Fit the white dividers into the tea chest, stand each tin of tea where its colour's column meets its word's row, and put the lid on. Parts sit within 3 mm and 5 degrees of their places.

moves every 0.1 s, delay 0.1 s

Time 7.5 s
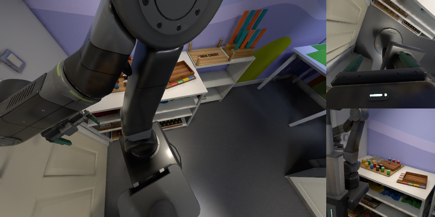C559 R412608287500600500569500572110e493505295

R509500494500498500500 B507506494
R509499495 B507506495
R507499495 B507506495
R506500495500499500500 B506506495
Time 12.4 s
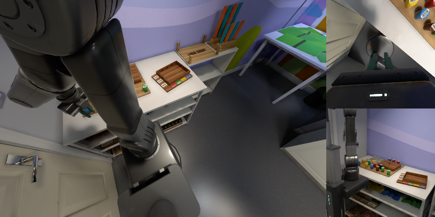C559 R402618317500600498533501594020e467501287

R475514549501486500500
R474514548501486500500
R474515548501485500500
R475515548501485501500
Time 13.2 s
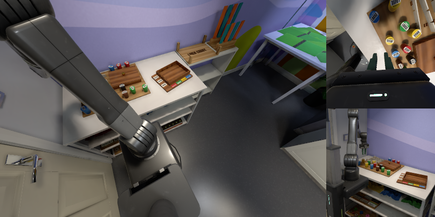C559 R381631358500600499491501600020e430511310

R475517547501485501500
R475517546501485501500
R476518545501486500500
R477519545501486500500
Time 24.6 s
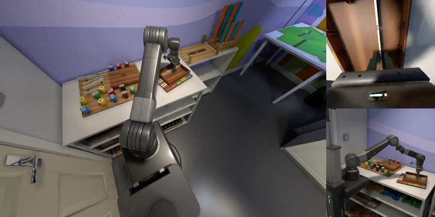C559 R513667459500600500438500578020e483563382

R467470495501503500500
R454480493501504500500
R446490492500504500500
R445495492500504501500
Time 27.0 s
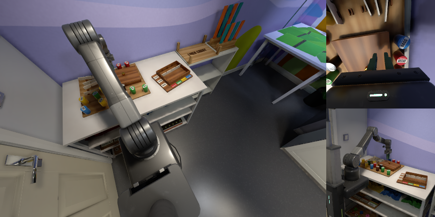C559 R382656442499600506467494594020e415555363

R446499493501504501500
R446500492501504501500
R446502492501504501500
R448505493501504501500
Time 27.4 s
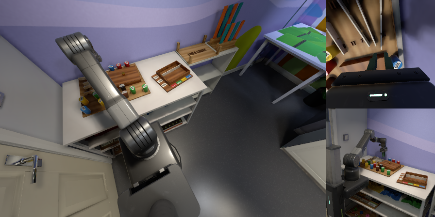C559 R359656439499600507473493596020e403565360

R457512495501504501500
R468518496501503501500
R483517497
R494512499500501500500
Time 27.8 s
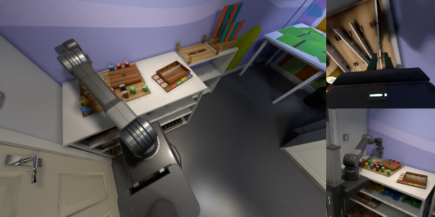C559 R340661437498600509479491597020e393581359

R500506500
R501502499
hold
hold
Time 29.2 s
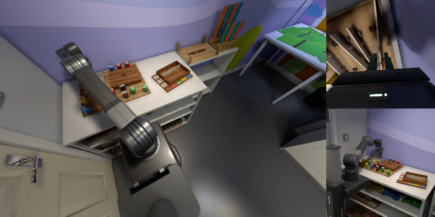C559 R338666437499600508480492598020e392586359

R501515499
R502509499
hold
hold
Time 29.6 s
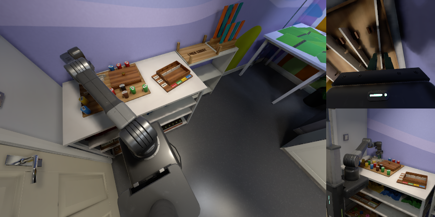C559 R338674437499600507480493598020e392591360

R501498499500500500480
hold
hold
hold
hold
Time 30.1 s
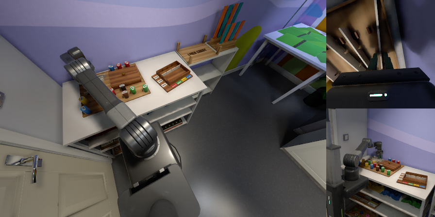C559 R338674437499600507480493598008e391591360

hold
hold
hold
R502491500
R503482500
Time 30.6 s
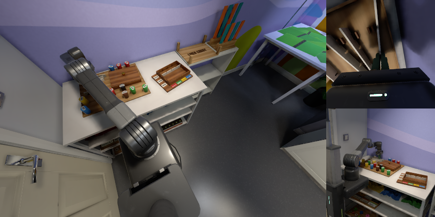C559 R338673437499600507480493598003e392590360

R511469500500499501500
R523462500500498501500
R538464501499497500500
R549474502499496500500
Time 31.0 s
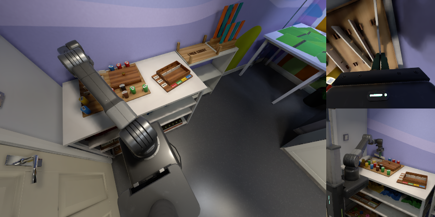C559 R345660437498600507478493597003e395579359

R555484502499496500500
R557489502499496500500
R557494502499496500500
R558497503499496500500
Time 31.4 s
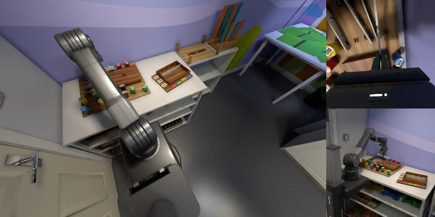C559 R368654439497600505472494596003e407559360

R558499503499496500500
R558499502499496500500
R557499502499496499500
R557499502500496499500
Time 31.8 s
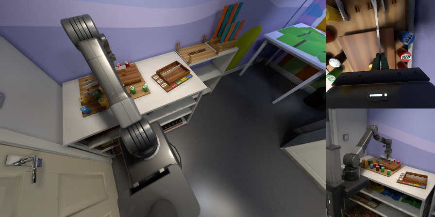C559 R392654440497600504466495594003e420549362

R557499502500496500500
R557498502499496500500
R557499503499496500500
R557499503499496500500
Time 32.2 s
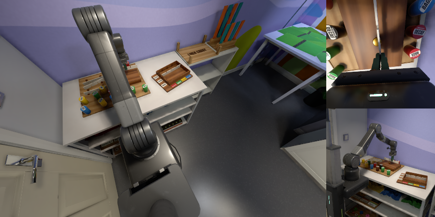C559 R416654442496600503460496592003e432544364

R557500502499496500500
R557499501499496500500
R557499501499496500500
R557499502500496500500
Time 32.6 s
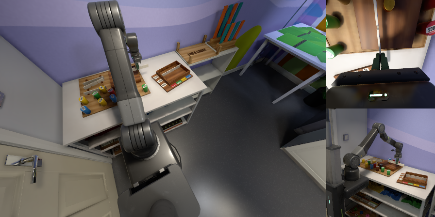C559 R444654443496600501454497589003e448541367

R557499502500496499500
R556499502499496499500
R556499502499496500500
R557500502499496500500
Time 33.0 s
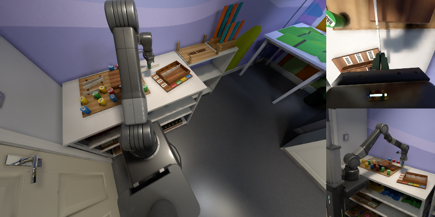C559 R468654445496600500449498586003e461542370

R557499502500496500500
R556499502500496500500
R556499502499496500500
R556499501499496499500
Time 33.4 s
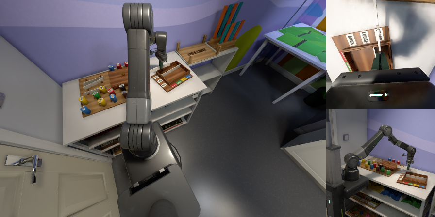C559 R490654446495600499444498583003e470543372

R556499502500496499500
R555500502500496500500
R549504501499496500500
R539509500499497500500
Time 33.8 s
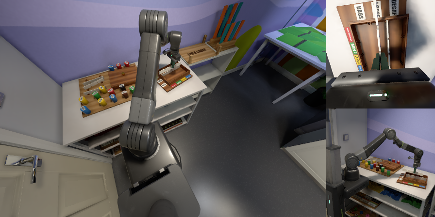C559 R514654448495600497439499579003e483549374

R523511500
R509511500
R501507499
hold
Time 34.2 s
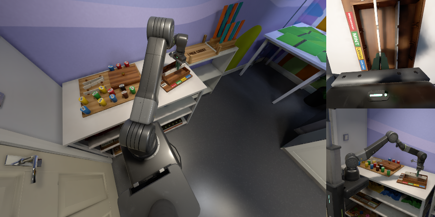C559 R522660448495600496438500578003e490555377

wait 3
R499498499
R498498498
hold
hold
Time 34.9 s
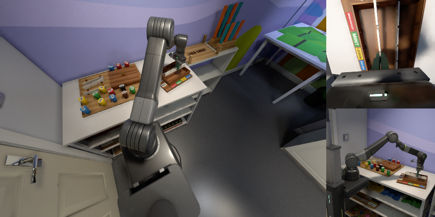C559 R522659448495600496438500578003e490555377

R499499499
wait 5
R500505499
R501510499
R502509499
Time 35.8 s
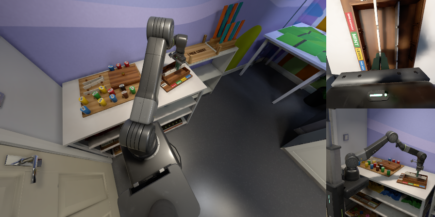C559 R522661448495600496438500578003e490556377

R502504500501499499500
R501504500502499498500
R500507499503500497500
R499510498503500497500
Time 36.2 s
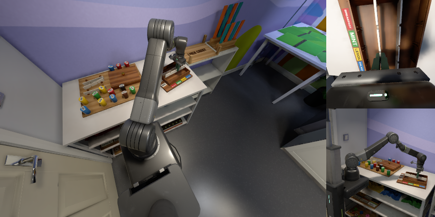C559 R523664448497600498437500578003e490557378

R499512498502500498500
R499513499
R500511499500500499500
R500507499
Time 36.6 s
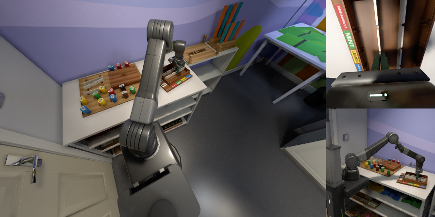C559 R522669448499600500437499578003e489558378

R499504499
hold
hold
hold
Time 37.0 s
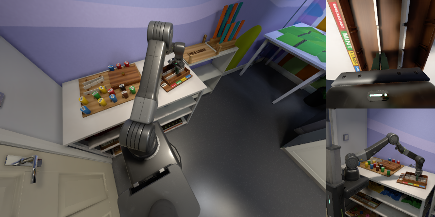C559 R522672448500600500437500578003e489560379

R500500498500500500517
hold
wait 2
R499499499
hold
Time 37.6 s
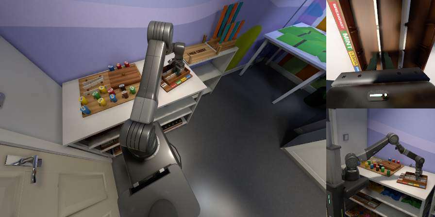C559 R522672448500600500437500578020e489560379

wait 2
R500491499
R498483499
R490474496
R479469492
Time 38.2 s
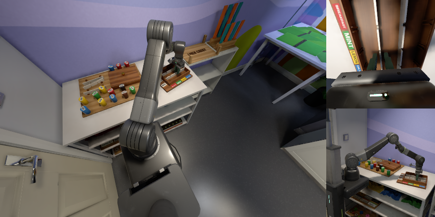C559 R522669448500600500437500578020e489558378

R465474489500501500500
R454483485500502500500
R448492484500502500500
R447496483500502500500
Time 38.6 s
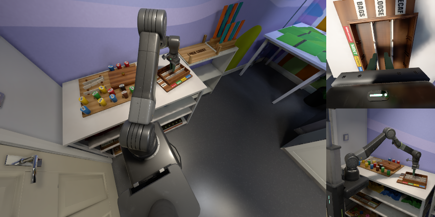C559 R506658443501600501439500579020e478544371

R448499483500502501500
R448499483500502501500
R447499484500502500500
R447499484500502500500
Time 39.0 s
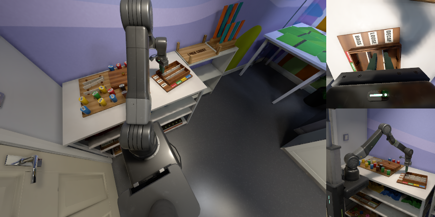C559 R486658437500600501441500581020e469539368

R447499483500502500500
R447499483500502500500
R447499483500502501500
R448499484500502501500
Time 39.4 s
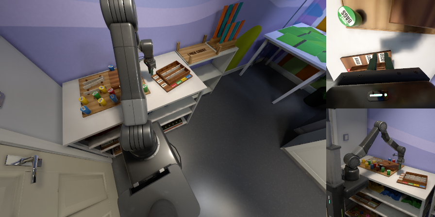C559 R464658430501600501443500582020e456535363

R448499484500502500500
R447499483500502500500
R447499484500502501500
R448499484499502501500
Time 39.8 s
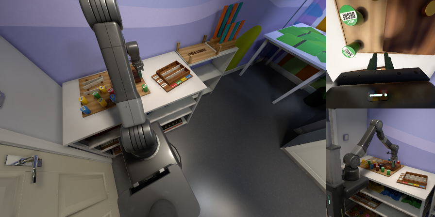C559 R441658424501600501446500584020e444533358

R448499484499502500500
R448500483500502500500
R447500483
R448499484500502501500
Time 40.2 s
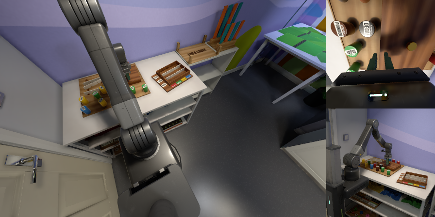C559 R416658416501600500449500586020e430533352

R448499484
R448499484500502500500
R448499484500502500500
R448499484500502501500
